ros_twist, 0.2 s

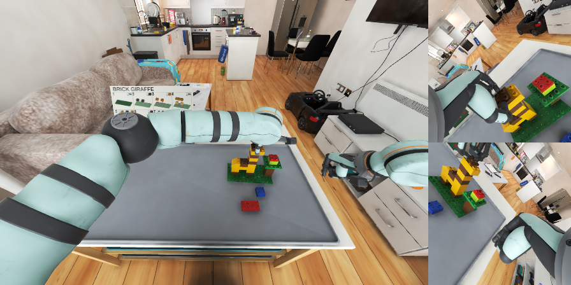R 458 -362 158, 1 0 -100, 99 10 1, 0, tips 17 37 68, 14 40 104, 5 37 62. L 569 -157 171, 2 -8 -100, -100 6 -2, 16, tips 14 -19 91, 14 -58 92, 5 -37 55. Base. Head 0 31. Camera 188 -3 553, 73 0 -68, 0 -100 0

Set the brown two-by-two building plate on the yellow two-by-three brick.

right_twist: {linear: {x: 0.000, y: 0.000, z: 0.000}, angular: {x: 0.00, y: 0.00, z: 0.00}}
right_gripper: {position: 0.000}
right_thumb: {thumb_x: 0.000, thumb_y: 0.000, thumb_z: 0.000}
right_index: {index_x: 0.000, index_y: 0.000, index_z: 0.000}
right_middle: {middle_x: 0.000, middle_y: 0.000, middle_z: 0.000}
left_twist: {linear: {x: 0.003, y: 0.000, z: 0.005}, angular: {x: 0.00, y: 0.00, z: 0.00}}
left_gripper: {position: 0.014}
left_thumb: {thumb_x: 0.002, thumb_y: 0.006, thumb_z: 0.007}
left_index: {index_x: 0.001, index_y: -0.013, index_z: 0.005}
left_middle: {middle_x: 0.000, middle_y: 0.000, middle_z: 0.000}
cmd_vel: {linear: {x: 0.000, y: 0.000}, angular: {z: 0.00}}
head: {pan: 0.00, tilt: 0.00}
